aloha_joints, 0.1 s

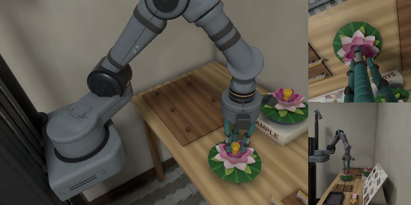R joints -28 68 36 110 -10 41 107, 472 -156 113, 0 0 -100, -39 92 1, 35. Torso joints 751. Base. Camera 107 -494 699, 27 73 -62, 88 -45 -15
[-0.482, 1.181, 0.626, 1.911, -0.181, 0.708, 1.863, 0.27, 0.751, 0.000, 0.000, 0.000]

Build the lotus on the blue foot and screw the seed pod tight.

[-0.432, 1.126, 0.611, 1.944, -0.168, 0.691, 1.412, 0.27, 0.751, 0.000, 0.000, 0.000]
